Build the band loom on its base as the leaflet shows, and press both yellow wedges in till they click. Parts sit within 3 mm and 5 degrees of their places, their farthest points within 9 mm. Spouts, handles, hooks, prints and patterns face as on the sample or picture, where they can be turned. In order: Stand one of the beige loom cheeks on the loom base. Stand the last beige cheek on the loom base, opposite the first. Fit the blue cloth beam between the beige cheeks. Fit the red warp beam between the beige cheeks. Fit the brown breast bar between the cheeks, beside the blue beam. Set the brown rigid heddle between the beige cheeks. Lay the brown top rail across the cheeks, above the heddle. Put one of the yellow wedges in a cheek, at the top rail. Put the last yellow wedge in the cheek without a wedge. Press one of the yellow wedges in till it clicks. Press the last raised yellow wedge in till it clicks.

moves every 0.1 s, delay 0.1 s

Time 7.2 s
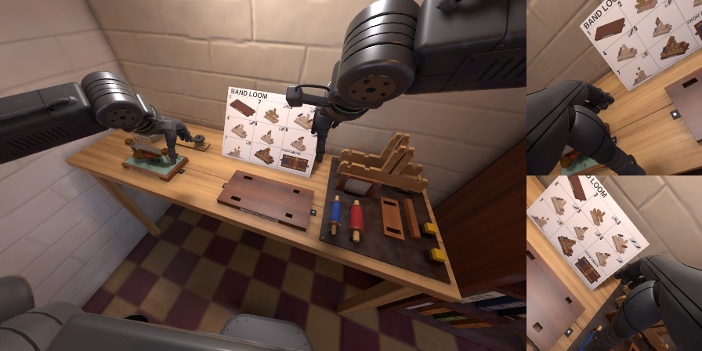C546 R515552328500600500502500600080t513490603i518589604m503590605r489590602l476588586e584494275 L427573339500600500498500400081t513510603i518411604m503410605r489410602l476412586e375534260 E501546

E440498
hold
hold
hold
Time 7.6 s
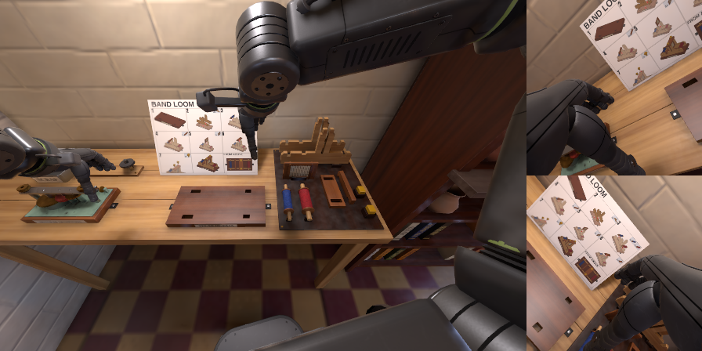C546 R489552329500600500476500597080t513490603i518589604m503590605r489590602l476588586e569495295 L401573316500600500524500403081t513510603i518411604m503410605r489410602l476412586e371535227 E486546

hold
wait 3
Rr500499500
Ri501500500m501500500r500483501l501493503
Ri502500500r501456489l503469505
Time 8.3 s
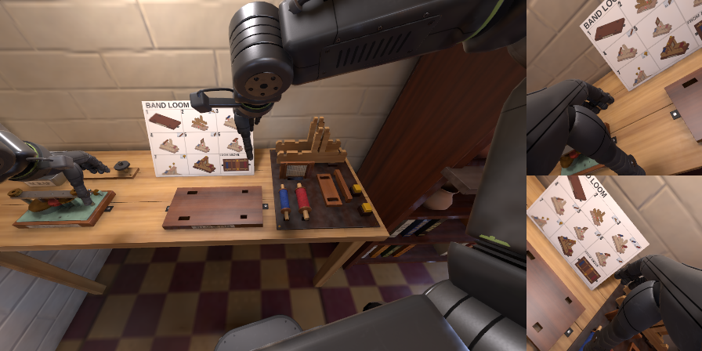C546 R488552329500600500475500597080t513490603i518589604m504590605r490579603l477583588e569495296 L400573316500600500525500403081t513510603i518411604m503410605r489410602l476412586e371535226 E486546

Rm502500500r502447464l506449488
Rr502465456l505455464
Rr501488466l505478461
hold
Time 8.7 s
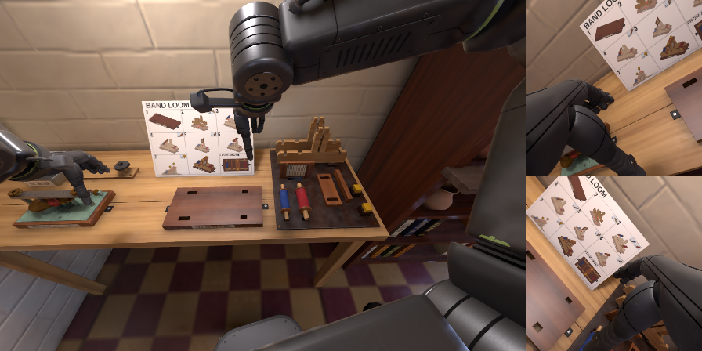C546 R488552329500600500475500597080t513490603i520589604m505590605r491534558l483532554e569495296 L400573316500600500525500403081t513510603i518411604m503410605r489410602l476412586e371535226 E486546

Rr500500496
R503500501t500502501i500495501m500497500r500500498l500500498 L500499498
R510500508t500508501i500489501m500492500r500500499l500500499 L496499491500504500500
R519500517500501500500t500511501i500486501m500488500 L491499482500508500500
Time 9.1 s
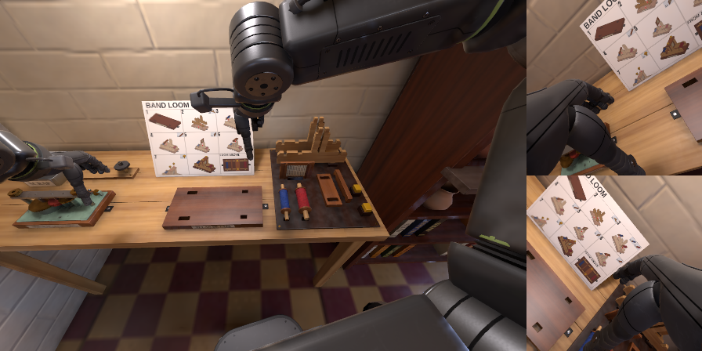C546 R489552330500600500475500597075t513495604i520580606m505584605r492533555l482533551e569495296 L400573315500600500523500403081t513510603i518411604m503410605r489410602l476412586e371535225 E486546

R529501528500502500500t500512501i500488500m500488500 L485498472500513500500
R538503537500503500500t500512500i500489500m500488500 L480498465500516500500
R544505544500504500500t500512500i500489500m500488500e529519503 L477498459500519500500
R548507547501504500500t500511500i500489500m500488500e529520502 L475498457500520500500
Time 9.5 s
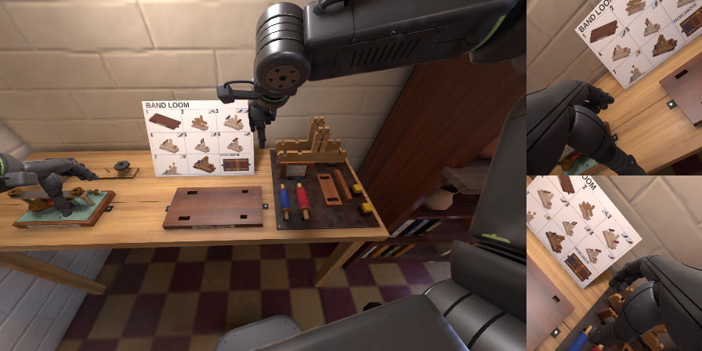C546 R498553340500600499478501597049t513507605i520568606m505571605r492533555l482533551e577500297 L394573306501600500509500400081t513510603i518411604m503410605r489410602l476412586e370543213 E486546

R549509549501505500500t500510500i500495500m500493500e527521502 L476498458500520501500
R550510550501505500500t500503500i500497500m500495500e524522503 L477498461500519501500
R550512550501506500500t500503500m500497500e520522503 L481499467500516500500
R550513550501506500500t500502499i500497499e519526506 L484499473500513500500
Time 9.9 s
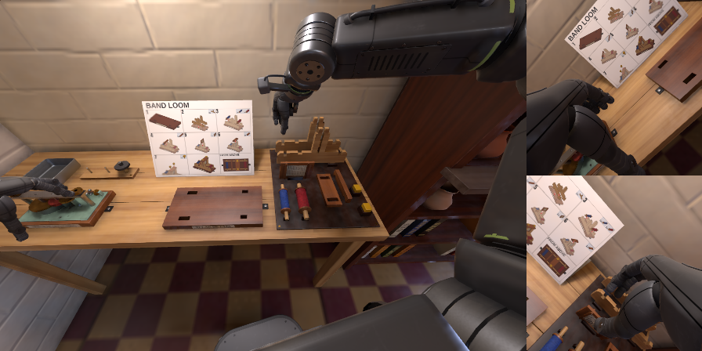C546 R515557358499600500483500599033t513515605i520561606m505562605r492533555l482533550e585507298 L386572293500600501487501401081t513510603i518411604m503410605r489410602l476412586e371552201 E486546

R550514550501506499500t501515497i500492498m500493498r500501498l500500498e517529508 L491499482
R550515550500506499500t500502500i500499500m500499500r500501500l500500499
R550516550501506499500i500502501r500500501 L499499496
R549518549501505500500e508527510
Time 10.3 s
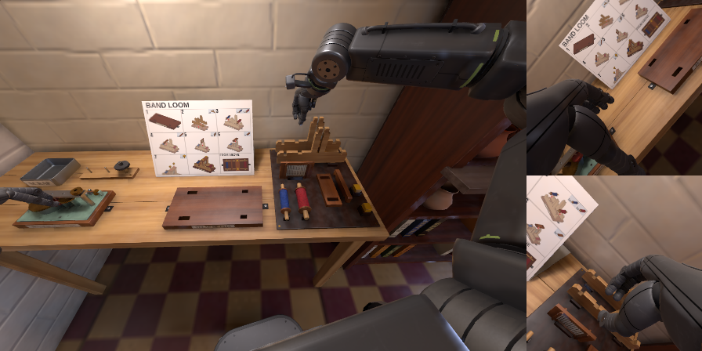C546 R530561373500600499490501599027t513520604i520559605m505560605r492534555l482533549e590515300 L384572289500600501482501402081t513510603i518411604m503410605r489410602l476412586e372555197 E486546

R548520548501505500500e505527511
R547522547501505500500e501525512
R545524545501505500500e497520512
R541525541501504500500
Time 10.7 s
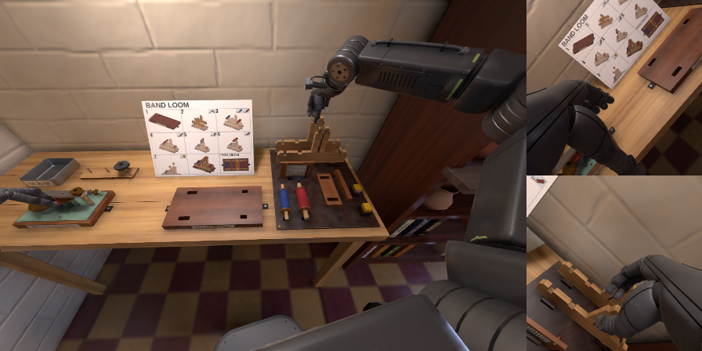C546 R544568388500600499495501600029t513518605i520560606m505560605r492534556l482533549e591523304 L384572289500600501482501402081t513510603i518411604m503410605r489410602l476412586e372555197 E486546

R533525533
R525523524501502499500
R515516515
R507509507
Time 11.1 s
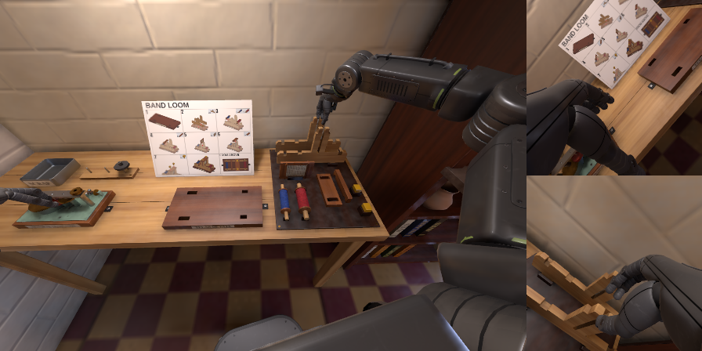C546 R551575396500600500497500600029t513518605i520560606m505560605r492534556l482533549e590527306 L384572289500600500482500402081t513510603i518411604m503410605r489410602l476412586e372555197 E486546

hold
hold
hold
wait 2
R501499499 L501499498
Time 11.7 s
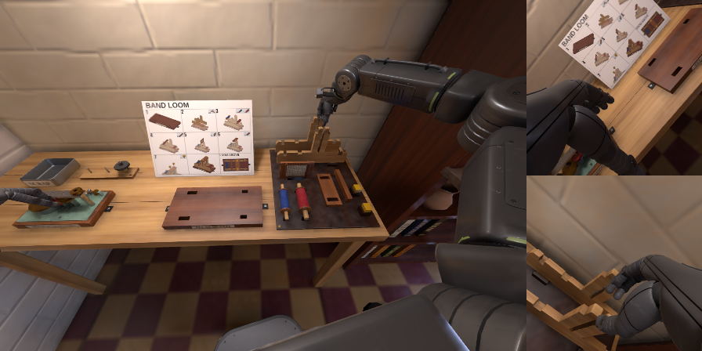C546 R552576396501600500497500600029t513518605i520560606m505560605r492534556l482533549e589528307 L384572289500600500482500402081t513510603i518411604m503410605r489410602l476412586e372555197 E486546

R501498498
hold
hold
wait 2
R500509499500500501500
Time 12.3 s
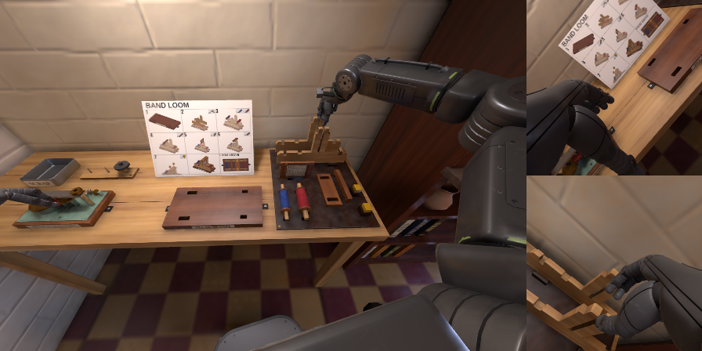C546 R552576396501600500497500600029t513518605i520560606m505560605r492534556l482533549e590528307 L384572289500600500482500402081t513510603i518411604m503410605r489410602l476412586e372555197 E486546

R499518500
R499528500
R500533500
R500531499
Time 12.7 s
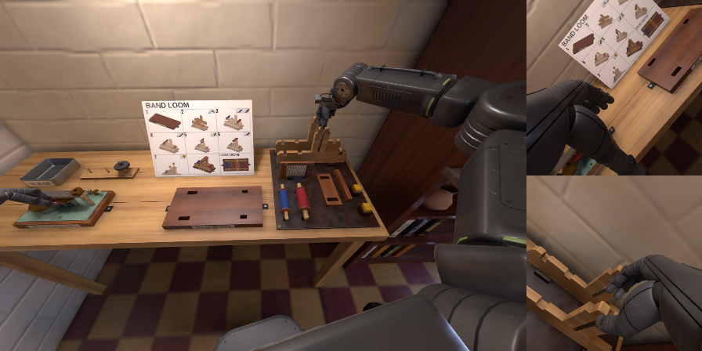C546 R551582397500600500497500600029t513518605i520560606m505560605r492534556l482533549e590530307 L384572289500600500482500402081t513510603i518411604m503410605r489410602l476412586e372555197 E486546

R501527498
R501517498
hold
hold
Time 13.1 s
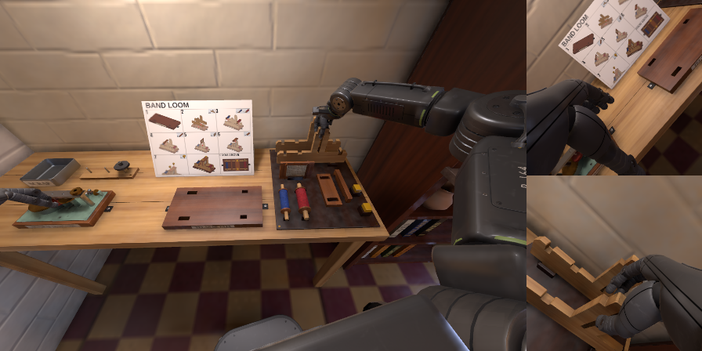C546 R552589396500600500497500600029t513518605i520560606m505560605r492534556l482533549e590533308 L384572289500600500482500402081t513510603i518411604m503410605r489410602l476412586e372555197 E486546

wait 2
Rt500506501i499497501m498497501
Rt500507500i499494499m498494498
Rt500508500i499493499m498494498
Rt501509499i500493499m500494498
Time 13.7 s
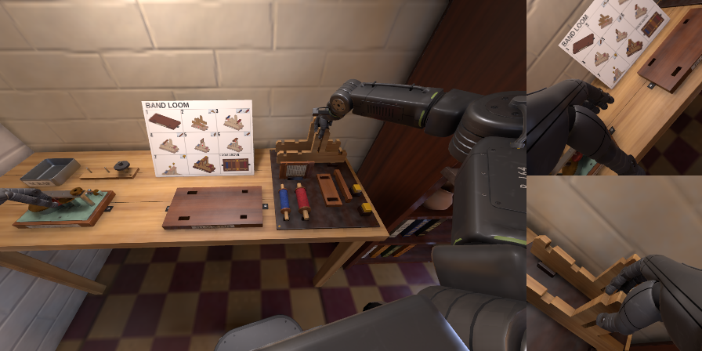C546 R552589396500600500497500600020t513524605i519556606m504556605r492534556l482533549e590533308 L384572289500600500482500402081t513510603i518411604m503410605r489410602l476412586e372555197 E486546

Rt501509499i500494498m500494497
Rt501509498i499494498m500494497
Rt501511497i499494498m500494497
Rt501512497i499494498
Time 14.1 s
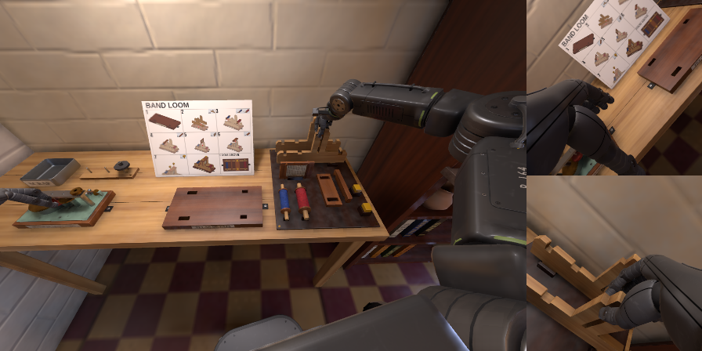C546 R552589396500600500497500600009t513529605i518551604m504551602r492534556l482533549e590533308 L384572289500600500482500402081t513510603i518411604m503410605r489410602l476412586e372555197 E486546

Rt500512497m501494497
Rt499512496
Rt499513496
Rt499513496
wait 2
R500494499
R500487499e498493499
R500479499e498490499
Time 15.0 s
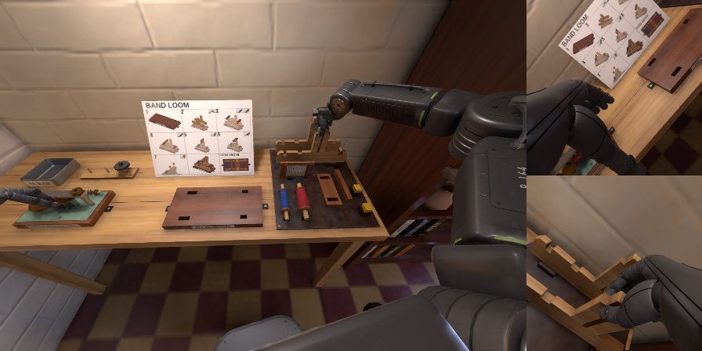C546 R552589396500600500497500600009t512529605i518551604m504551602r492534556l482533549e590533308 L384572289500600500482500402081t513510603i518411604m503410605r489410602l476412586e372555197 E486546

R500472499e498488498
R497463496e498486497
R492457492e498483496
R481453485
